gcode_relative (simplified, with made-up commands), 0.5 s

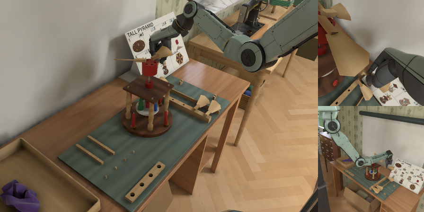R 716 -77 212, -2 3 -100, 90 43 0, 1, tips 19 41 148, 22 67 150, 8 54 76, -13 51 68. Base. Camera 30 777 821, 48 -62 -62, -75 -66 8

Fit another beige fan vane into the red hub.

G91 G1 X3.3 Y56.5 Z88.2 A0.8 B0.0 C18.9 S0.0
